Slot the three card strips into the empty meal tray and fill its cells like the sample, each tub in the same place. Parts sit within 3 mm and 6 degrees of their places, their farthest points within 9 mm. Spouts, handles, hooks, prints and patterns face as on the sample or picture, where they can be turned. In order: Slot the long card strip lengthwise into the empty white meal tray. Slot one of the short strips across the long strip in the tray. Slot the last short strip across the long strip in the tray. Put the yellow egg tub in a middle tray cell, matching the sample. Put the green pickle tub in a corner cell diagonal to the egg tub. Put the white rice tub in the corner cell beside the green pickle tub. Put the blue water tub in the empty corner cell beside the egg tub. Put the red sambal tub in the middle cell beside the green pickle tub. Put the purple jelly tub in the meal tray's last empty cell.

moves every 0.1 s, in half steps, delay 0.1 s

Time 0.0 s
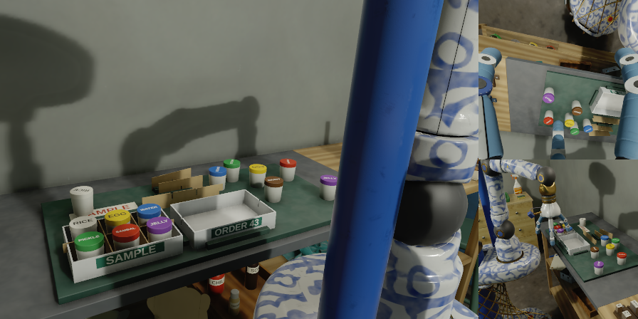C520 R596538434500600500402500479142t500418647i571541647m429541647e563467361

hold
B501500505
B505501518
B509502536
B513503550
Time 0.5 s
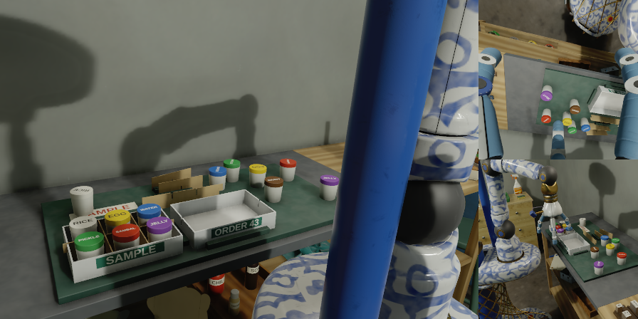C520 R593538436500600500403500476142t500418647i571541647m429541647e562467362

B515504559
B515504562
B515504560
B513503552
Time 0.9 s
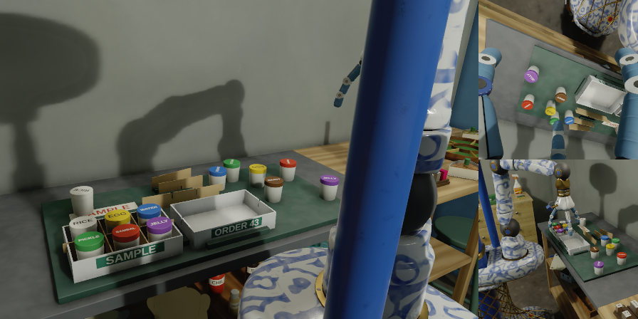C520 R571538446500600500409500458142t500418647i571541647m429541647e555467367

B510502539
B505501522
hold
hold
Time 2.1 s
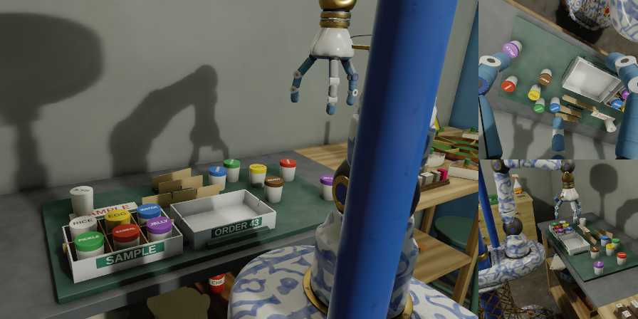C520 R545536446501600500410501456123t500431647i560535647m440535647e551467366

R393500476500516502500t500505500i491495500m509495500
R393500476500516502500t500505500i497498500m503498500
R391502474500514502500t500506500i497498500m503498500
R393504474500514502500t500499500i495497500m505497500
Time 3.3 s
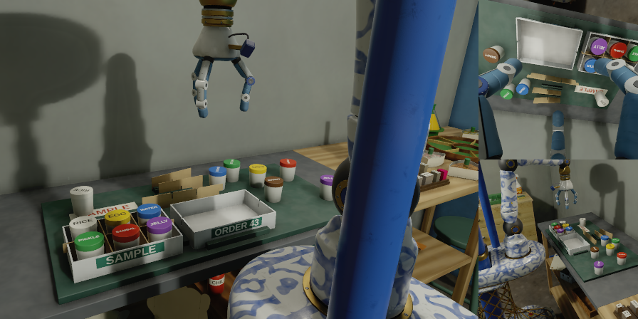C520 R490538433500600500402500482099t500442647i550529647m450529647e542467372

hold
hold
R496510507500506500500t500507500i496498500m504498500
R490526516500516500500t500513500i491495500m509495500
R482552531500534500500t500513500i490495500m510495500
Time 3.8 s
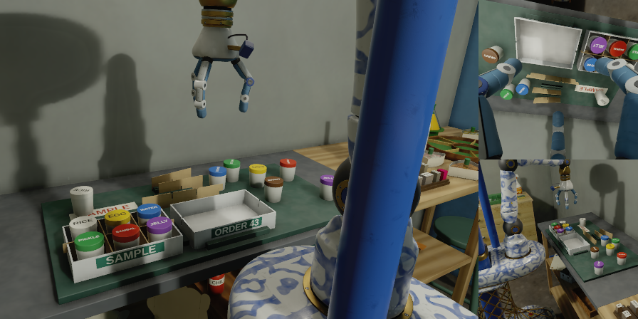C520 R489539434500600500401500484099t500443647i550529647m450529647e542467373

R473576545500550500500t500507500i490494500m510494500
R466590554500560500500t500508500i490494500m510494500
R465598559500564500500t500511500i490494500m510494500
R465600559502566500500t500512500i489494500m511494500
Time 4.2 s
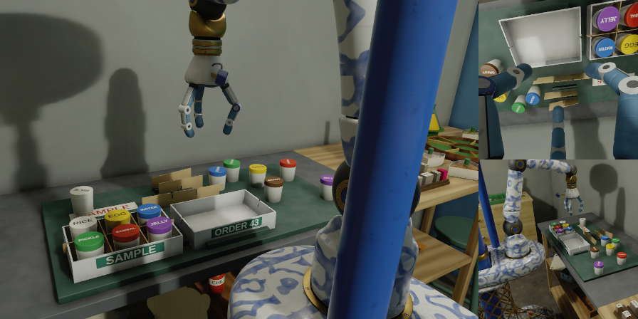C520 R484555443501600499402501519073t500456647i538522647m461522647e534470383

R463600559501566502500t500502499i498499499m502499499
R463598559501564502500t500508498i488493497m512493497
R465596557502562500500t500503500i498499500m502499500
R471584551502556500500i497498500m503498500
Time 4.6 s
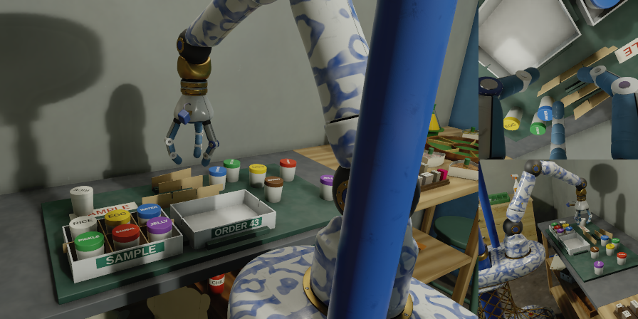C520 R475577456500600499423501564053t500465646i530517646m470517646e520479399

R476568539502544500500t500503499i496497499m504498499
R484544525501528502500t500513495i483490493m517490493
R490522514501516502500t500502500i497499500m503499500
R499508506502508500500t500507499i492496498m508496498
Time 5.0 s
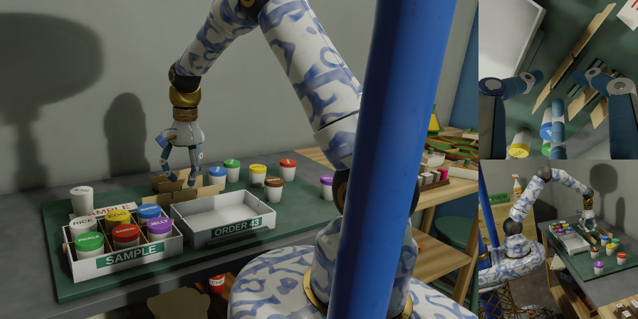C520 R470592464501600499448501586036t500473645i522512645m478513645e511489408

Rt500493503i509505504m491505504
hold
hold
R492498498
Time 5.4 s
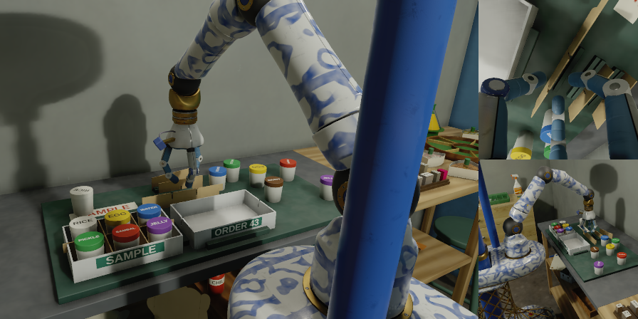C520 R470593465500600500451500587036t500473646i522513646m478513646e510490408

R483498492
R467498482
R453498474
R445500472
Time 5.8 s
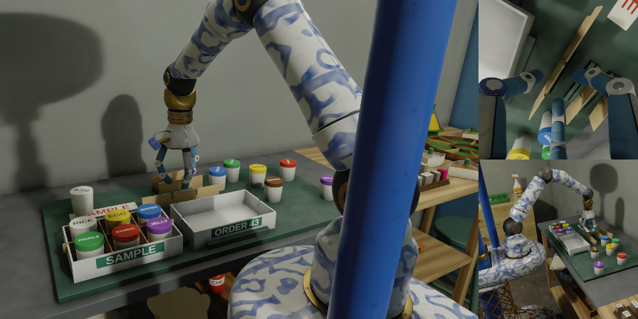C520 R466593463500600500451500587043t500470646i525514647m475515647e509490407

R447500473
R462502478
R478502489
R491500496
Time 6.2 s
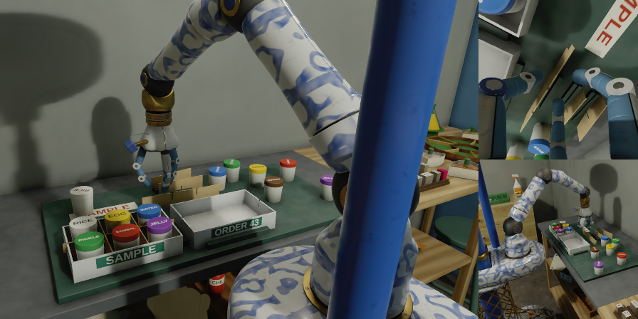C520 R455593458501600500451500587043t500470646i525514647m474515647e504492405

hold
hold
R509500504
R518502509
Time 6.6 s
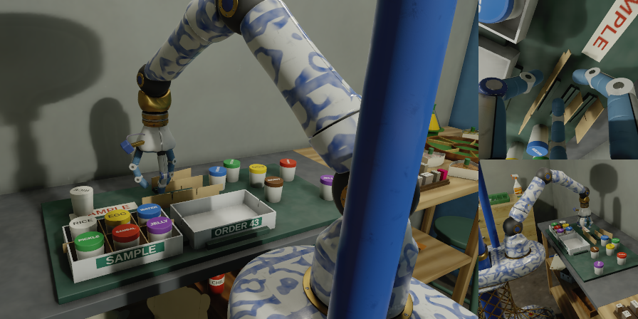C520 R454593457500600500451500587043t500470646i525514647m474515647e503492405

R529504515
R538506522
R543508525500498500500
R544508523
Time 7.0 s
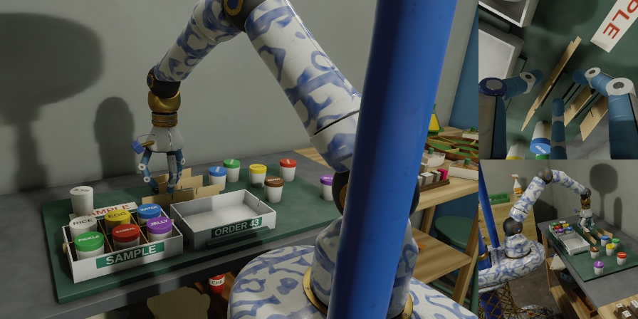C520 R460594460500600500451500587043t500470646i525514647m474515647e506491407

R537508519
R529510515
R518510511
R509512504
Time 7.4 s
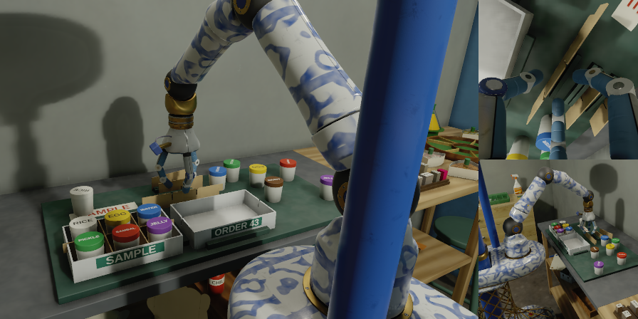C520 R468596465500600500450500587043t500470646i525514647m474515647e509491409

R504518501
R502522500
R500518500
R500510500
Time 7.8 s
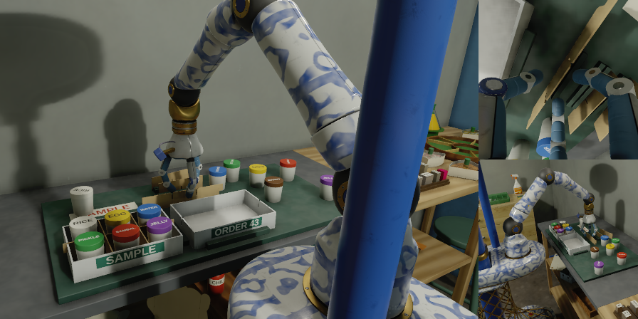C520 R469600465500600500450500587043t500470646i525514647m474515647e509492411

R500506500
hold
hold
hold
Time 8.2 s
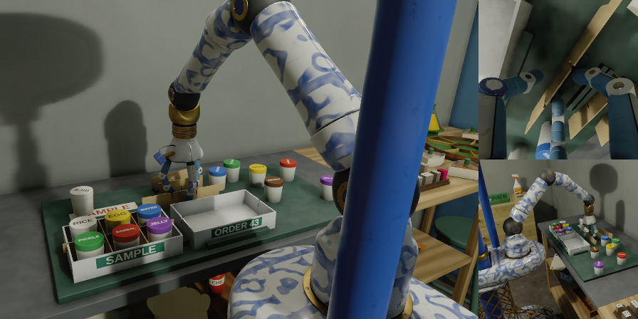C520 R469602465500600500450500587043t500470646i525514647m474515647e508493411

Rt500505500i496498500m504498500
hold
Ri496498500m504498500
Rt500505500i496498500m504497500
Rt500505500i496498500m504497500
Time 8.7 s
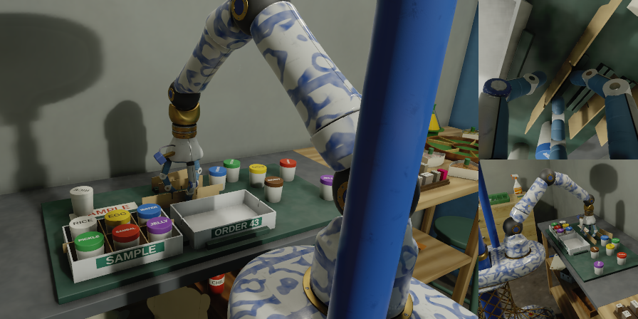C520 R469602465500600500450500587034t500475646i522513647m478513647e508493411

Ri496498500m504497500
Rt500505500i496497500m505498500
Rt500505500i496497500m505498500
Ri496497500m505498500
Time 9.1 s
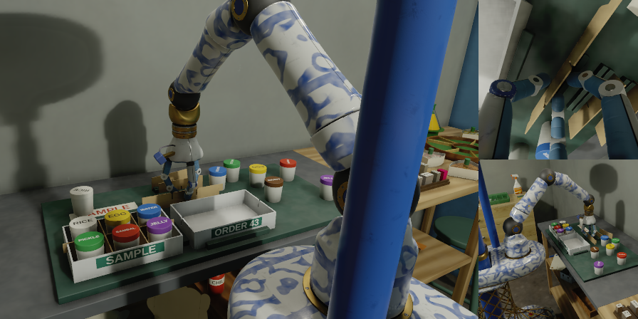C520 R469602465500600500450500587023t500481646i517510647m483510647e508493411

Rt500505500i495498500m505497500
Rt500505500i495498500m504497500
Rt500505500i495498500m505497500
Rt500505500i495497500m505497500
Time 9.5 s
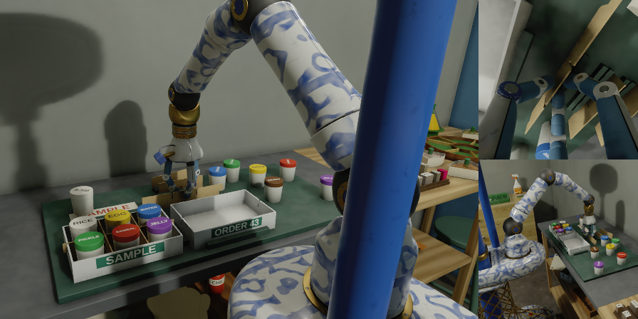C520 R469602465500600500450500587012t500487647i512507647m488507647e508493411

Rt500505500i495497500m505497500
Rt500505500i495497500m505497500
Rt500500499i495497499m501499499
Rt500506497i493495496m507495496
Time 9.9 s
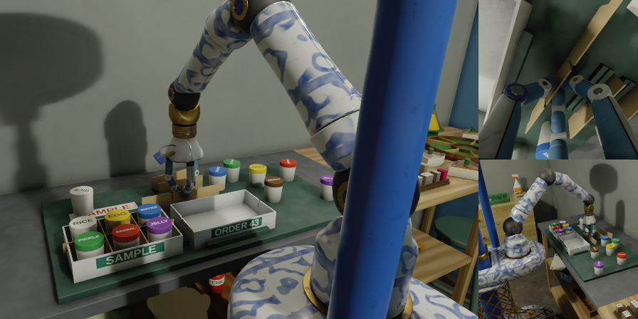C520 R469602465500600500450500587004t500490647i508506648m492505648e508493411

Rt500516490i481488486m520488485
Rt500525484i473483476m529482475
Rt500527481i471482472m531481471
Rt500526482i470482472
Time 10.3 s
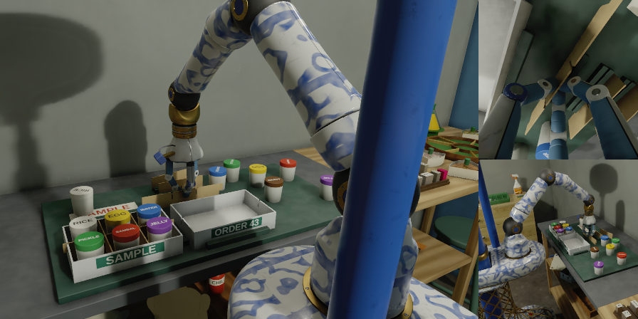C520 R469602465500600500450500587000t500492646i505504646m495504646e508493411

Rm530482472
R500496500i471482473
R500480498
R505460495t500525483
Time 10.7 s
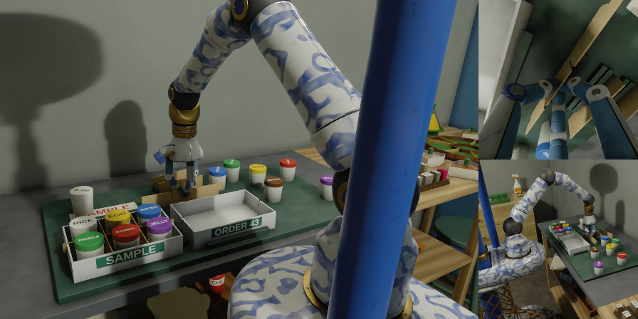C520 R469601465500600500450500587000t500492646i505504646m495504646e508493411

R516438483
R530426470
R549436452
R560458440
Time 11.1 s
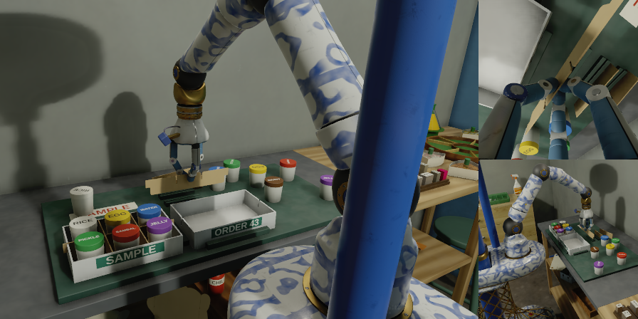C520 R474587460500600500450500587000t500492646i505504646m495504646e514485405

R565482437
R565498437
R557506444
R546508454
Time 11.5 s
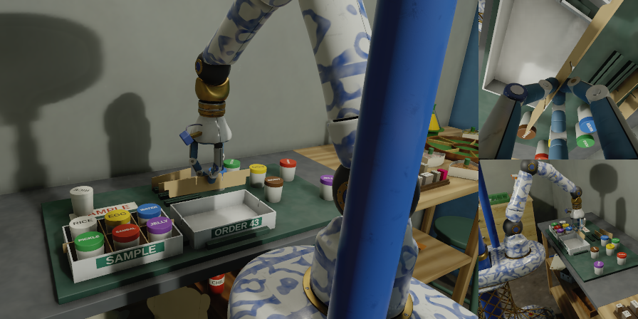C520 R488584447500600500450499587000t500492646i505504646m495504646e525475393

R530508470
R518504484500500500500
R508502494
hold
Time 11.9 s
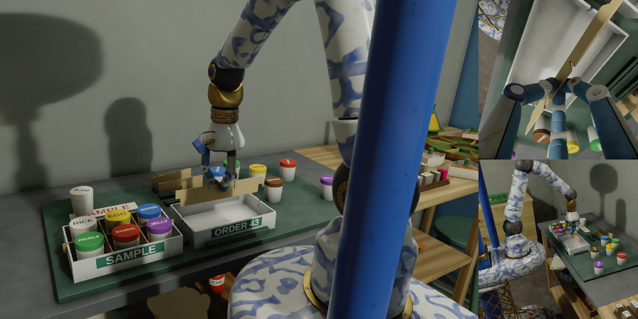C520 R494586441499600500450499587000t500492646i505504646m495504646e529472388

hold
hold
R503520503498498500500
R505538503499496498500
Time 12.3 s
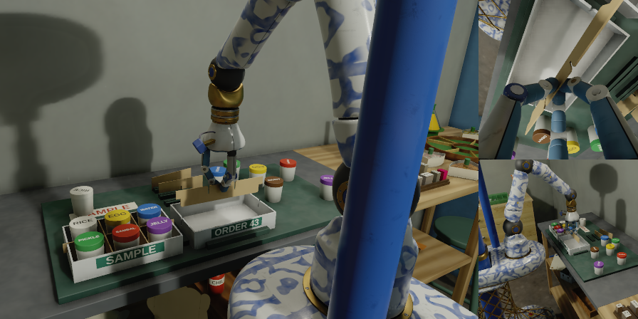C520 R494586441500600500450500587000t500492646i505504646m495504646e529472388

R505534503
R502522500
R500514500
R500510500
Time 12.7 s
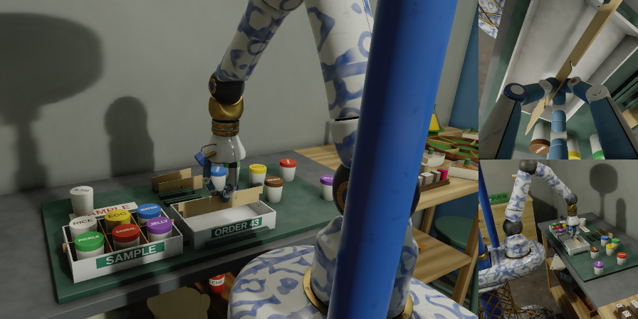C520 R495593441501600499449501586000t500492646i505504645m495504645e527474392

R500506500
hold
hold
hold
R500504498501500502500
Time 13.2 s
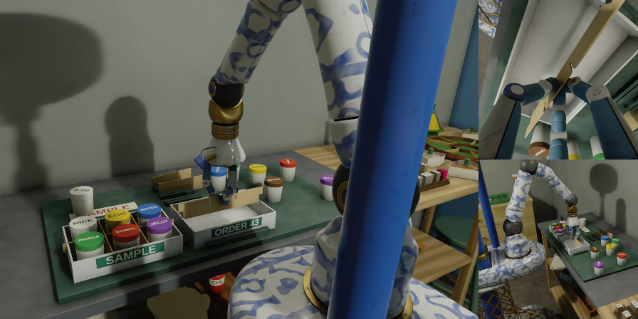C520 R495594441501600500449501586000t500492646i505504645m495504645e526475393

R499510498
R499512498
R499512498
R500510500
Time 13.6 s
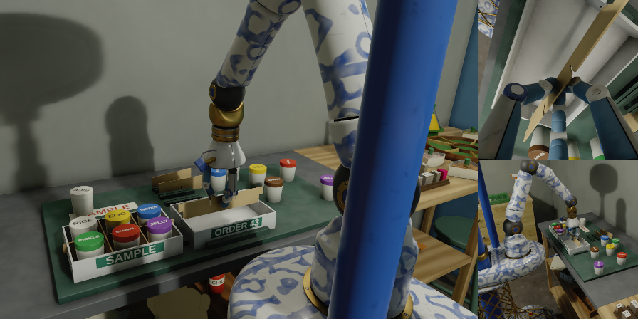C520 R495596441500600500449500586000t500492646i505504645m495504645e526475393

R500512500
R502514500
R502518500
R500518500
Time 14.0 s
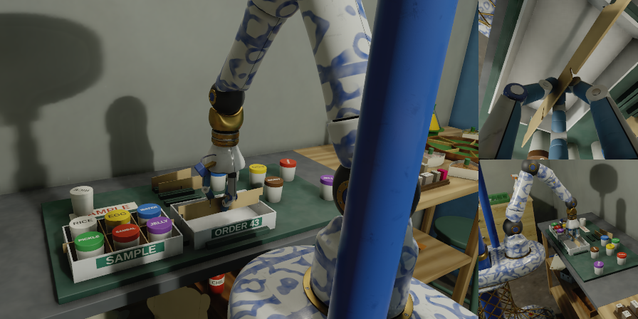C520 R495598441500600500449499586000t500492646i505504645m496504645e525476395

R500516500
R500516500
R500514500
hold
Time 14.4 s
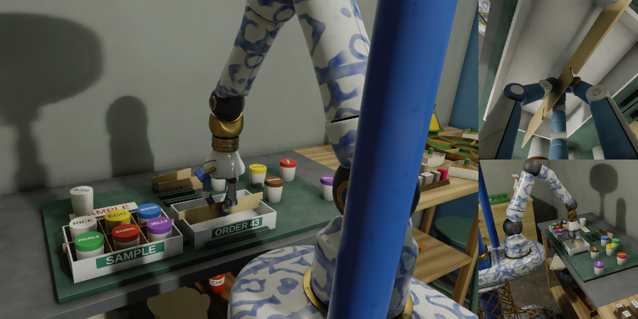C520 R495601441500600500449500586000t500492646i505504645m495504645e523477396

hold
R500504500
hold
R500504498502500500500
R499510494509500504500
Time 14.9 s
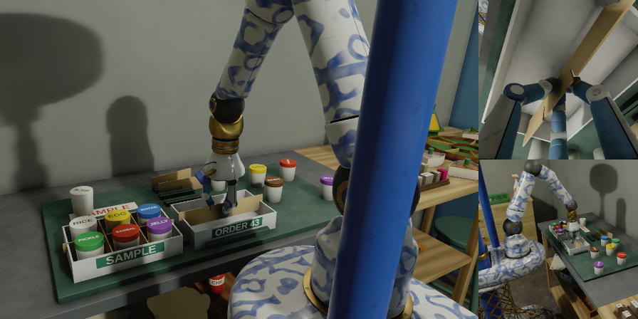C520 R495602441500600500449499586000t500492646i505504645m495504645e523477397

R499514487512500509500
R498510489509500506500
hold
hold
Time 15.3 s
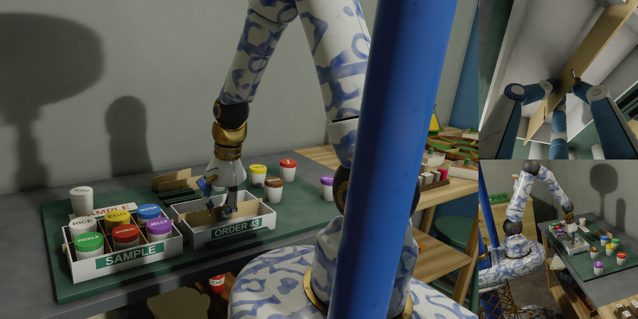C520 R495604440495600507449491586000t500493645i505505646m495505646e524476395

hold
R501504494506500499500
R500506492512500501500
R500504492510500500500
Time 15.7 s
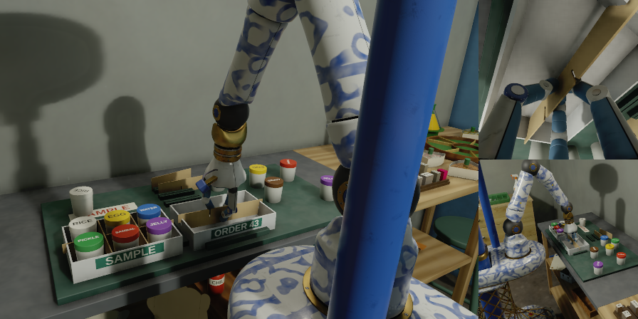C520 R495604440495599511449488585000t500493645i505505646m495505646e524476394

hold
hold
R501506496506500499500
R501508494513500499500
